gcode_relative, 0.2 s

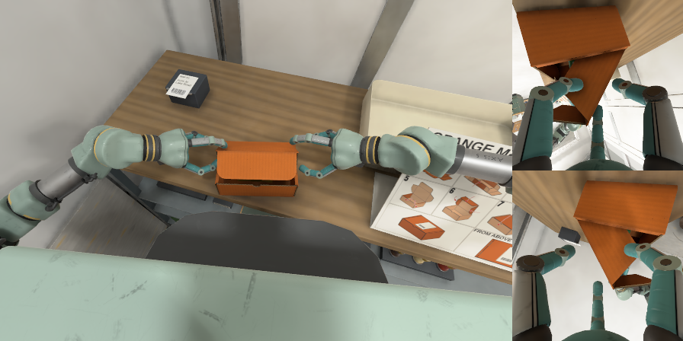R 451 -85 990, 33 79 -52, -88 45 12, 80, tips 0 -46 146, 44 26 146, -40 24 146. L 431 145 980, 41 -75 -52, 83 54 -13, 49, tips 0 33 147, 28 -17 146, -28 -16 146. Base. Head 5 60. Camera 92 6 1478, 50 5 -87, 9 -100 0

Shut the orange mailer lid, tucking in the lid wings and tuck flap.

T1 G91 G1 X3.4 Y-4.0 Z22.5 A-4.7 B1.7 C2.5 S77.2
T1 M100 (index) -5.1 -3.6 1.4
T2 G91 G1 X1.7 Y1.1 Z2.4 A0.4 B1.9 C0.1 S47.3
T2 M100 (middle) -0.1 -0.2 0.9
